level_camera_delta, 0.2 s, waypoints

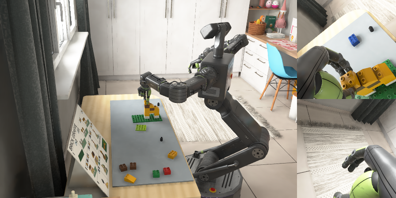R 406 821 2447, -1 100 -2, -80 0 60, 50, tips 15 14 124, 24 79 125, 6 79 126, -10 40 66, -21 39 60. L 1 777 1728, 2 100 0, 16 0 -99, 26, tips 15 -27 124, 24 -67 125, 6 -68 125, -10 -43 56, -22 -42 51. Base. Camera 911, 1 40 92, 100 -1 0

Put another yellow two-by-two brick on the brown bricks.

R500500500499500500499t499500500i500499500m500500500r500500500l500500500 L502502501500500500485t503474491i498514496m500512495r500500500l501501502 B500500500
